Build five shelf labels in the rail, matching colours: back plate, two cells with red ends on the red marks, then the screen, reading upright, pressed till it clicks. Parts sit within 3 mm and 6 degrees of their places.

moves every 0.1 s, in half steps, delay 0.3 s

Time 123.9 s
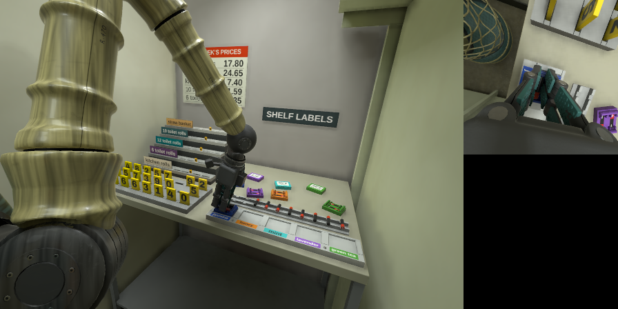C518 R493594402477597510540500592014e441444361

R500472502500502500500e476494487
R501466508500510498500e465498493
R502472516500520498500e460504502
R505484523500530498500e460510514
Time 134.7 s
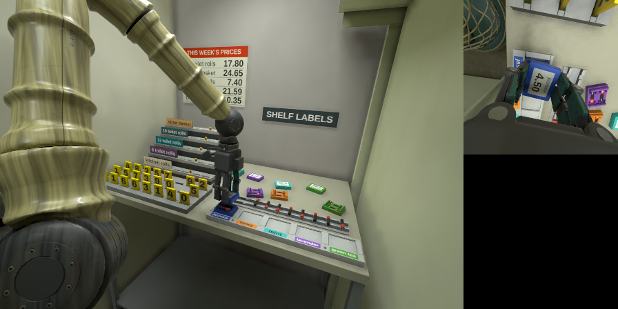C518 R498588406500600500547500588051e420448364

R499504496e502500502
R500502500e501500504
R500502500e500500502
hold
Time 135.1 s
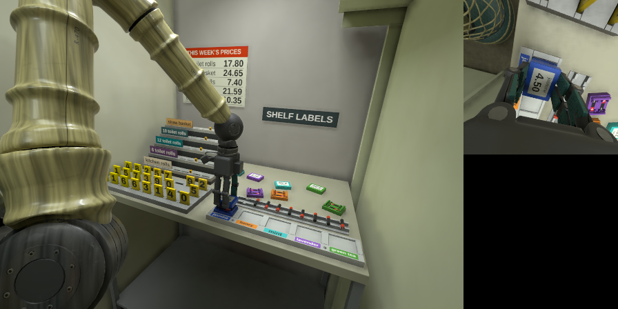C518 R497590404500600499540501592051e423447363

hold
hold
R500510500500498500500
R500522500
R500526500
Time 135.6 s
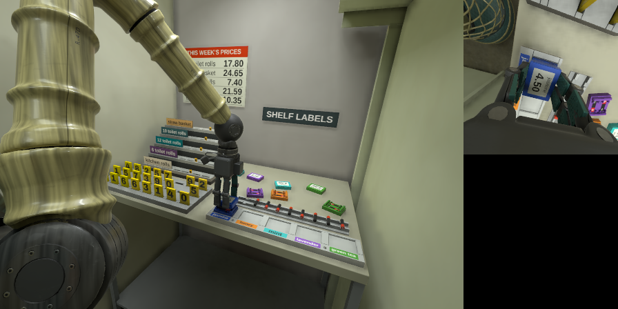C518 R497590404500600499540501592051e423447364

R500520500e512504512
R500510500e505504507
Re500500502
hold
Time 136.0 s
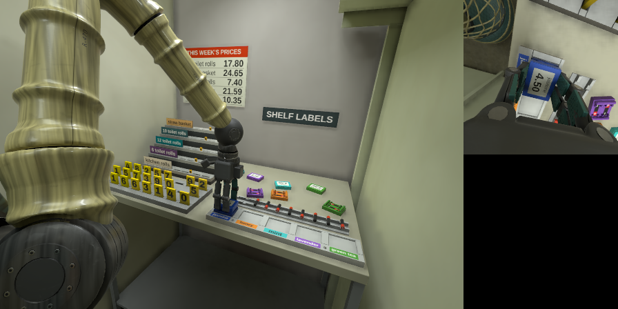C518 R497594404500600499539501592051e427448366

hold
R500510500
R500516500
R500522500500500500500
R500528500
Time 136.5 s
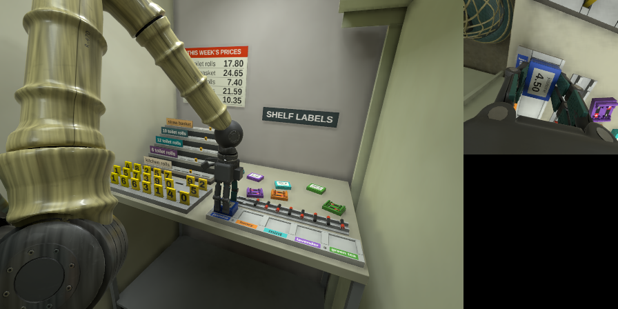C518 R497595404500600500539500592051e427448366

R500534500
R500536500
R500538500
Re517510522
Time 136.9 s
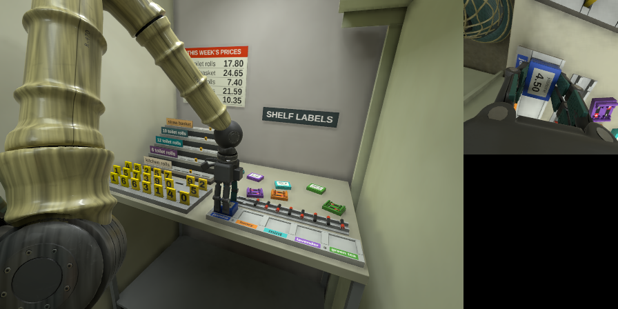C518 R497595404500600500539500592051e428448367

hold
hold
R500516500
R500504500500500502510
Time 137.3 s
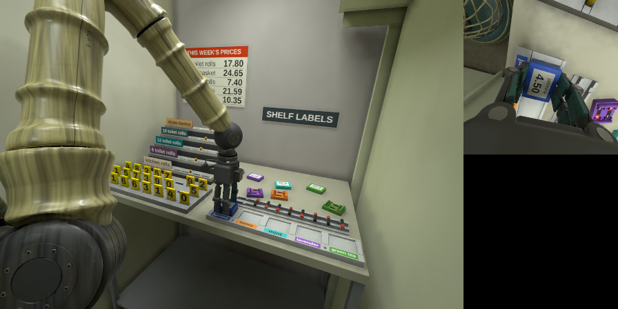C518 R497596404500600500539500592051e428448367

R500502500500500500509
hold
hold
R498494498
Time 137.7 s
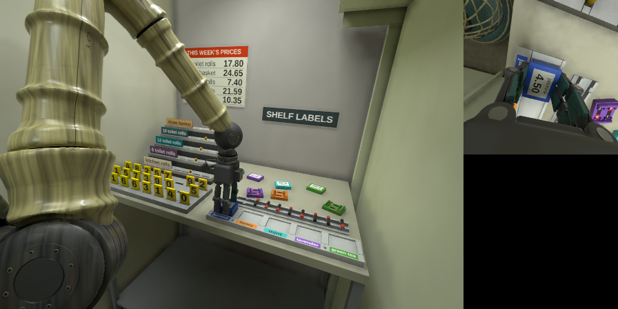C518 R497597404500600500539500592060e428448367

R500482498
R502468502500502500500e478498489
R514464510500510500500e476504499
R527470518500520500500e484512516
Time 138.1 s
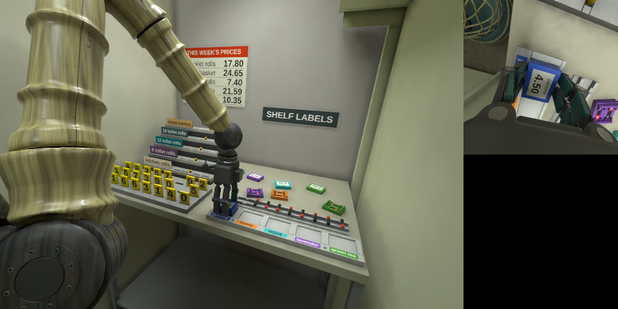C518 R497596404500600500539500592060e427447366

R540480529500530500500e497518533
R549490531500536500520e505524548
R551496533500540500500e512530555
R552500535500540500500e514532557
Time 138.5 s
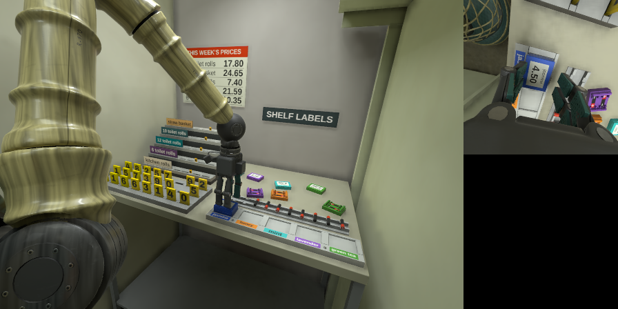C518 R501589407500600500549500587060e423449368

R552500535500538500500e516534554
R551500533500538500500e516534552
R551500533500540498500
R551500533500540498500
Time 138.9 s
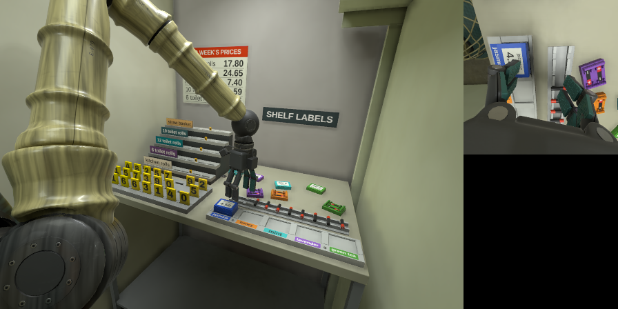C518 R513588414500600500572501569080e426456380

R552500535500538500500e521536549
R551500533502538500500e521536547
R551500533502538498500
R551500533500538498500
